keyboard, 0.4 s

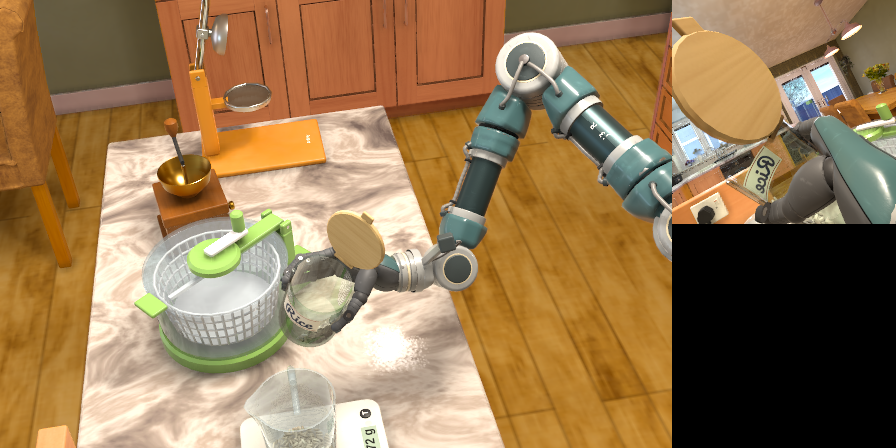R -97 893 934, -68 18 -71, -70 -45 56, 82, tips 18 -2 125, 20 97 125, 4 94 125, -13 96 122, -28 99 105. Camera 1128, -5 63 78, 100 7 0

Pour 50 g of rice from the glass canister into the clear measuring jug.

> d23 f47 w47 k14 e1 l8 x15
